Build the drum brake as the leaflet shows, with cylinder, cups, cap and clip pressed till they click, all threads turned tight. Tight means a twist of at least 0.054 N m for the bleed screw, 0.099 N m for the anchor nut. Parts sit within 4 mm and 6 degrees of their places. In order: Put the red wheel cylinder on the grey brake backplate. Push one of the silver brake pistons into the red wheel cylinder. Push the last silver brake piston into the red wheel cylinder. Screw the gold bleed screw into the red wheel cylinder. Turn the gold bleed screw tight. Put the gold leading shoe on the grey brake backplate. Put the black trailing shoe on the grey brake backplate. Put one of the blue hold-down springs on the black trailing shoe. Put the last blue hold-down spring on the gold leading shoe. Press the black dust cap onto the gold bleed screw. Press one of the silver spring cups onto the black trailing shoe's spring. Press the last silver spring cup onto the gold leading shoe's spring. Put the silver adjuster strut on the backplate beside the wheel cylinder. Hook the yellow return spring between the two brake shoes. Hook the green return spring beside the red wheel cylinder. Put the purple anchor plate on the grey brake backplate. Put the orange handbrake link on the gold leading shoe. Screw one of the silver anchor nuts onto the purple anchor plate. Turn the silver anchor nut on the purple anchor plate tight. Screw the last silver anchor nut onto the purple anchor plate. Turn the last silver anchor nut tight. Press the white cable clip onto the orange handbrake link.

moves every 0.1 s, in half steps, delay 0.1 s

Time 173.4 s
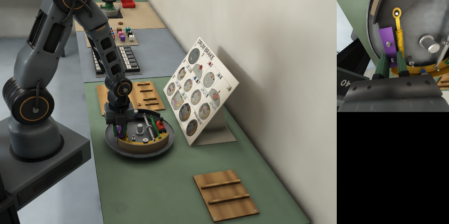C534 R468690488500600500597500526021e440563470

R500500500500500500510
R500500500500500500507
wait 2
R499496502
R499482504500498500500
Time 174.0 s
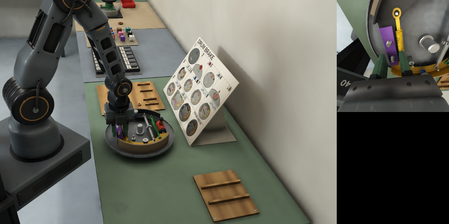C534 R468690488500600500597500526028e440563470

R498470516500492500500
R492474554500476500500
R488484593500460500500
R485494611499452502500
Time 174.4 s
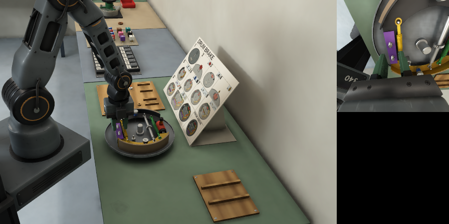C534 R468686491500600500595500531028e436561469

R484500615502450501500
R483504617502450501500
R483506617502450501500
R483508617502450501500
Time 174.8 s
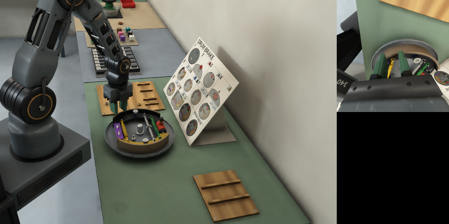C534 R464685519500600500575500566028e435565481

R483508617500450500500
R483510617500450500500
R483512617502448501500
R486514616502450501500
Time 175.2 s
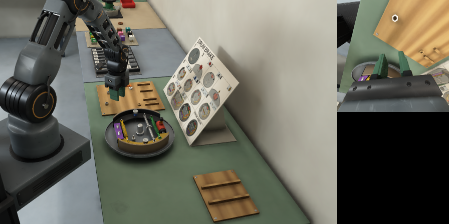C534 R460686545500600499544501590028e434574495

R486514616502450501500
R484516615502450501500
R484518615502450501500
R485522614500450500500
